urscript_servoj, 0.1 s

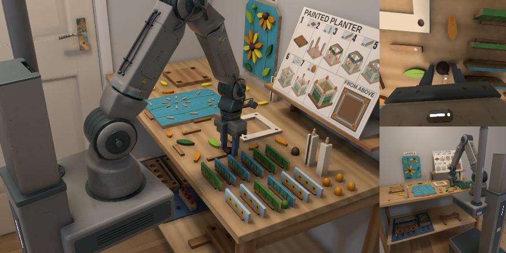R joints 6 30 9 123 -9 27 10, 474 10 16, 1 0 -100, 0 -100 0, 44. Torso joints 469. Base. Camera -302 -877 739, 50 72 -48, 82 -57 -1
servoj([0.1098, 0.5155, 0.1559, 2.1548, -0.1627, 0.4743, 0.1696])
rq_move(154)
set_torso([0.469])
set_base([0.000, 0.000, 0.0000])

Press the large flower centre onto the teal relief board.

rq_move(255)
